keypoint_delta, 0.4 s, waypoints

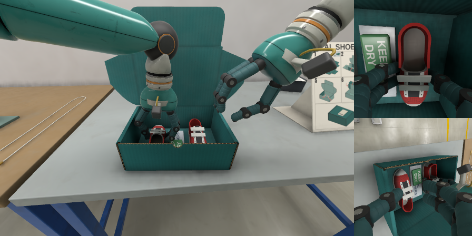R 110 127 241, -57 82 0, -82 -57 0, 29, tips 0 -24 145, 12 23 146, -12 22 147. L -55 244 299, -9 100 0, -100 -9 0, 38, tips 0 29 146, 12 -25 147, -12 -27 147. Base. Head 0 32. Camera 1061, 0 52 85, 100 0 0

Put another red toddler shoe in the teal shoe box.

R499499500506504500498499500t500500500i500501500m500500500 L500500500488499500511501500t500506500i500491500m500492500 B500500500
